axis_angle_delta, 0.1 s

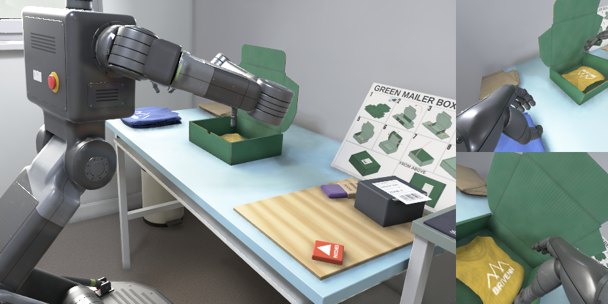R 526 -100 888, 17 -1 -99, 98 -5 17, 96, tips 15 -12 123, 21 102 125, 4 106 125, -13 107 122, -28 103 103. L 492 311 918, -14 -41 -90, -95 33 0, 42, tips 15 -18 124, 21 -75 125, 4 -75 125, -12 -76 122, -28 -77 109. Base. Camera -469 -1013 1253, 67 66 -34, 71 -70 4

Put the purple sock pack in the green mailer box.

right position: -1.4 -5.1 0.0; rotation: 0.13 -0.89 0.43 1.2; thumb: 0.0 0.0 0.0; index: 0.0 0.3 -0.1; little: 0.0 0.2 0.0
left position: 0.0 0.0 0.0; rotation: 0.43 -0.90 0.02 0.1; gripper: 4.2; thumb: 0.0 0.0 0.0; index: 0.0 0.0 0.0; middle: 0.0 0.0 0.0; ring: 0.0 0.1 0.0; little: 0.0 0.0 0.0
base: 0.0 0.0 0.0
